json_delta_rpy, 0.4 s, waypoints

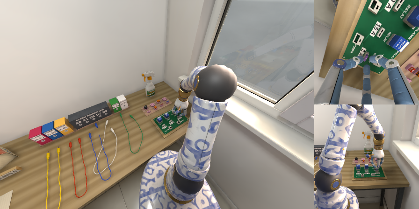R 437 -157 934, 1 1 -100, 95 30 1, 17, tips 0 -17 147, 14 8 147, -14 9 146. Camera 17 129 1538, 66 -19 -73, -27 -96 0

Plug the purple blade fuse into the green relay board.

{"arm": {"position": {"x": -1.1, "y": -0.8, "z": -2.3}, "rotation": {"roll": -0.3, "pitch": 0.6, "yaw": -0.5}, "grip": 0.01, "thumb": {"thumb_x": 0.0, "thumb_y": 8.4, "thumb_z": 0.0}, "index": {"index_x": -8.2, "index_y": -4.6, "index_z": 0.1}, "middle": {"middle_x": 6.5, "middle_y": -3.9, "middle_z": 0.1}}}
